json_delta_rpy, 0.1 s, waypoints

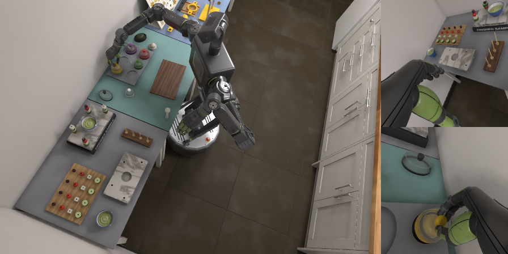R 563 -341 95, -6 6 -100, 94 33 -3, 13, tips 15 32 124, 24 61 125, 6 58 124, -10 43 56, -22 42 51. L 293 367 386, 0 -1 -100, -98 -19 0, 96, tips 15 12 123, 21 -106 124, 4 -106 125, -13 -107 122, -28 -104 102. Base. Camera 605 849 1593, -24 -35 -91, -94 32 12

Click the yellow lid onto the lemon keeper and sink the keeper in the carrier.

{"right": {"position": {"x": -0.7, "y": 0.0, "z": -19.2}, "rotation": {"roll": -0.1, "pitch": -0.1, "yaw": 0.0}, "grip": 0.00, "thumb": {"thumb_x": 1.4, "thumb_y": 19.8, "thumb_z": -6.9}, "index": {"index_x": -2.1, "index_y": -10.8, "index_z": -3.9}, "middle": {"middle_x": -0.7, "middle_y": -7.0, "middle_z": -3.6}, "ring": {"ring_x": -0.1, "ring_y": 0.3, "ring_z": -0.1}, "little": {"little_x": 0.7, "little_y": -0.9, "little_z": 0.9}}, "left": {"position": {"x": 0.2, "y": 0.0, "z": -0.1}, "rotation": {"roll": 0.1, "pitch": 0.1, "yaw": 0.0}}, "base": {"forward": 0.3, "left": -0.2, "turn_left": 0.0}}
